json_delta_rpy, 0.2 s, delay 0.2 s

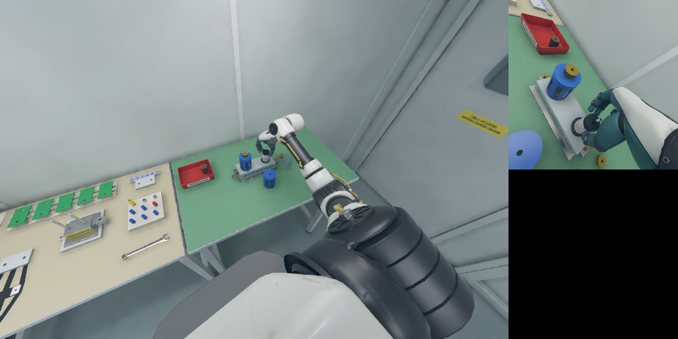R 521 -432 116, -1 -1 -100, 95 31 -1, 39, tips 15 20 124, 24 74 125, 6 74 125, -10 40 66, -21 39 59. Base. Head -34 50. Camera 54 -49 701, 53 -36 -77, -56 -83 0

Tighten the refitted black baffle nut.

{"arm": {"position": {"x": 1.0, "y": -0.2, "z": 0.2}, "rotation": {"roll": -0.1, "pitch": -0.3, "yaw": 16.3}, "grip": 0.31, "index": {"index_x": 0.0, "index_y": -1.0, "index_z": 0.0}}}
